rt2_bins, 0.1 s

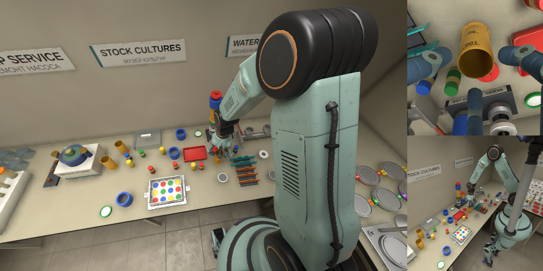R 398 64 115, 0 0 -100, 76 65 1, 53, tips 0 -35 147, 30 17 147, -30 17 147. Base. Head -9 54. Camera 42 199 770, 58 -9 -81, -15 -99 0

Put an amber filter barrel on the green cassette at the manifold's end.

0 130 129 121 128 128 128 160 128 128 128 128 128 128 128 128 128 128 128 128 128 128
